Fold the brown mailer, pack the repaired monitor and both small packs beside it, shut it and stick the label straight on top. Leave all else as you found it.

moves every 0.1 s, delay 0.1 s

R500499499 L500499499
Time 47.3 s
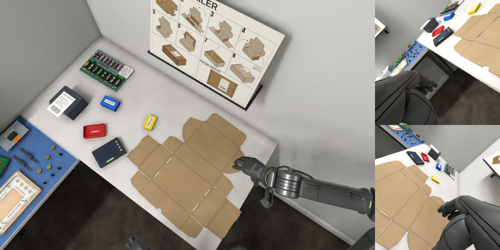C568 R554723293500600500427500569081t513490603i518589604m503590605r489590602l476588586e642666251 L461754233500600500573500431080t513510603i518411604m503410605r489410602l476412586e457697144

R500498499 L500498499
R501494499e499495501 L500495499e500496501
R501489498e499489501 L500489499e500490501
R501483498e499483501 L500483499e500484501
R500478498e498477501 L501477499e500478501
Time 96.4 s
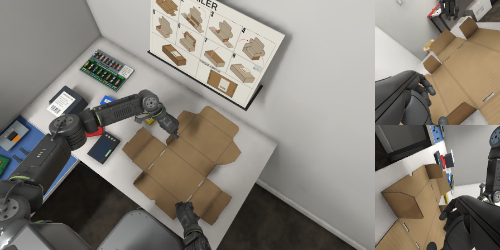C568 R501751265537578551424494565026t513513591i513566592m505536562r492534555l483533550e536697166 L484750343502600502423500563025t513487591i513434592m505463562r491466556l483467550e406687321

R467496492513498481500 L499499500
hold
R493498498
R498499499501500498500
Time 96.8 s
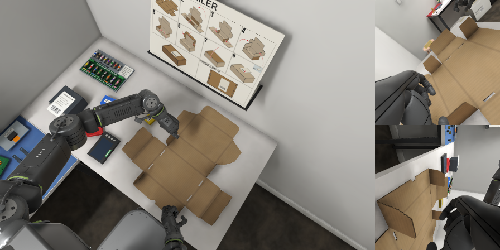C568 R493750263548565559423499563026t513513591i513566592m505536562r492534555l483533550e527704161 L484749343502600503423500563025t513487591i513434592m505463562r491466556l483467550e407687321

hold
hold
hold
hold
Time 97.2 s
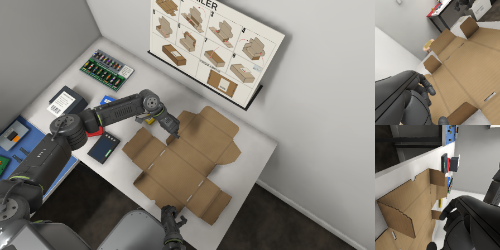C568 R493750263549564559423500564026t513513591i513566592m505536562r492534555l483533550e527704161 L484749343502600503423500563025t513487591i513434592m505463562r491466556l483467550e407687321

hold
R500500499
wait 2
Lt500501501i500498501m500500501
Lt500508507i500488504m500496511r500501504l500500501
Lt501521510i501472504m499479528r499492525l500500513
Lt500533505i503464499m498445532r496461541l497484533
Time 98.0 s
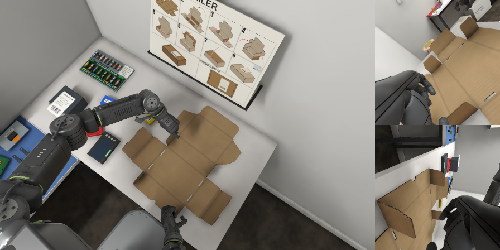C568 R493750263549564559423500564026t513513591i513566592m505536562r492534555l483533550e527704161 L484749343502600503423500563033t513491595i513427595m505462569r491467558l482467551e406687321

Lt499537492i505469494m499433518r498435532l493448533
Lt498526488m500449502r499435510l491431510
Lt499513490i502492496m500475494l494442487
Lm500490495
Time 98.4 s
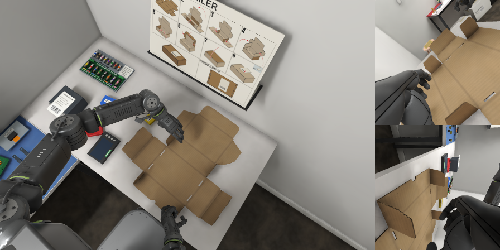C568 R493750263549564559423500564026t513513591i513566592m505536562r492534555l483533550e527704161 L484749343502600503423500563080t513528593i517392591m503397594r489403595l475411584e407687321

Lr500490495l500491491
Rt501500501i500502501 Lr500493496l500497496
Rt501492507i500512504m500504511r500499504l500499501
Rt501479510i501528503m498521528r498507524l500499512 Lm500499500
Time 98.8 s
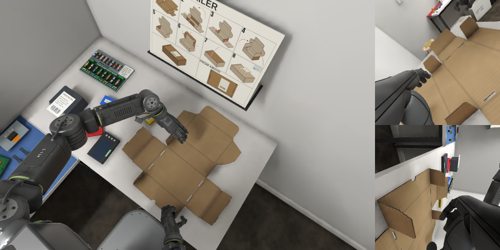C568 R493750263549564559423500564026t513513591i513567592m505537563r492534555l483533550e527704161 L484749343502600503423500563080t513531589i518390590m503390591r489390588l474395571e407687321

Rt500467505i503536499m498555533r497537541l497516533 Ll500499499
Rt499464491i505531494m499567518r497571530l493552533
Rt498475488m500551502r497565512l491569510
Rt499486490i502508496m501525494r501544492l494558488
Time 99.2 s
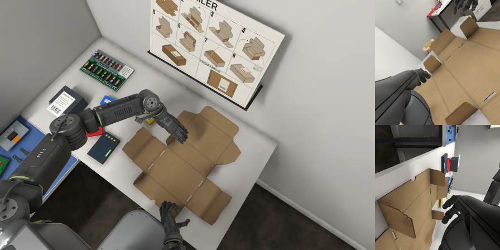C568 R493750263549564559423500564081t513480597i517606592m503593598r488581599l478561589e527704161 L484749343502600503423500563080t513531589i518390590m503389591r489389587l474395570e407687321

Rm500511495r501517492l498529482
Rr501508495
R499500499t500506505i500494504m500495504r501494505l503490509 L499500499t500495505i500505505m500506505r500506505l502505506
R499502499t500512509i500489509m500488509r501488509l502490510 L499502499t500490509i500511509m500511509r500511509l502509510
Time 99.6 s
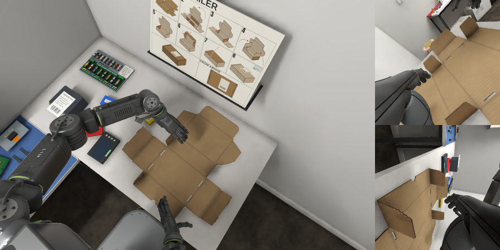C568 R493750263549564559423500564081t512469589i518610590m503610591r489610589l474604571e527704161 L484749343502600503423500563080t513531589i518390590m503389591r489389588l474395570e407687321

R499503499i500488509m500488509r500488509l502490509 L499503499t500489509i500512509m500512509r500512509l502510510
R500504499t500508506i500489508m500488508r500488508l500491507 L500504499t500491506i500514509m500513508r500512508l501511509
R500504499t500504503i500487507m500488506r500487505l500490507 L500504499i500514508m500513507r500513507l501511508
R500504499t500503502i500488506m500488504r500487503l500490506 L500504499t500497502i500513506m500513505r500512505l500510507
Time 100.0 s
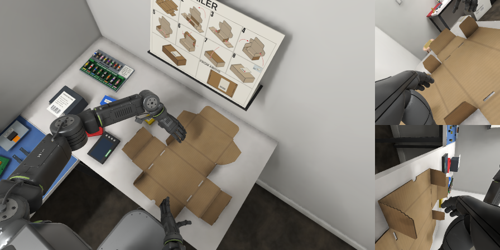C568 R493751263549564559423500564081t512481599i518597600m503596602r489595600l476591583e526705161 L484751343502600502423500563080t512520599i517404601m503404602r489403598l476407582e407688320

R499504499t500504502i500488504m500488502r500488501l501491505 L500504499t500495502i500513503m500512502r500512503l500509506
R499504499t500507503i500490502m500490501r500489500 L499504499t500494503i500510501m500511500r500510501l500507504
R499504499t500508504i500491501m500487501r500487500 L499504499t500492503i500510500m500512500r500513500l501507503
R499504500t500512503i500489500m500488500r500487500l500495502 L499503499t500489503i500512500m500513500r500512500l501510503
